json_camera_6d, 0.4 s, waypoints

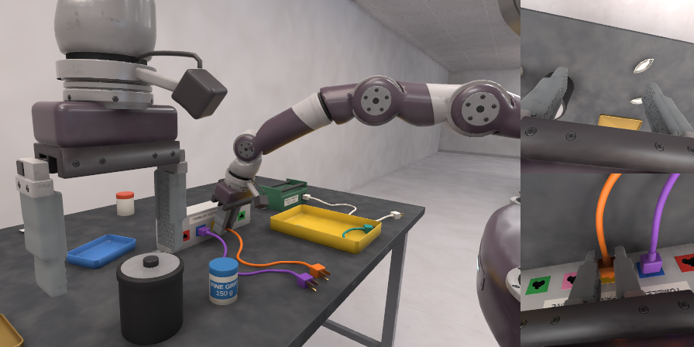R -92 132 809, -32 87 38, -60 13 -79, 21. L -120 66 278, -3 98 19, -61 13 -78, 94. Base. Camera 321, 3 -98 -19
{"right": {"position": [-0.092, 0.132, 0.809], "rotation": [0.736, 0.477, -0.481, -0.599, 0.127, -0.790], "gripper": 0.021}, "left": {"position": [-0.120, 0.066, 0.278], "rotation": [0.794, 0.137, -0.592, -0.607, 0.133, -0.783], "gripper": 0.094}, "base": [0.000, 0.000, 0.000]}

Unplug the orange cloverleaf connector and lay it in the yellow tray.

{"right": {"position": [-0.078, 0.133, 0.799], "rotation": [0.744, 0.461, -0.483, -0.596, 0.133, -0.792], "gripper": 0.000}, "left": {"position": [-0.117, 0.065, 0.276], "rotation": [0.794, 0.141, -0.592, -0.607, 0.131, -0.784], "gripper": 0.094}, "base": [0.000, 0.000, 0.000]}
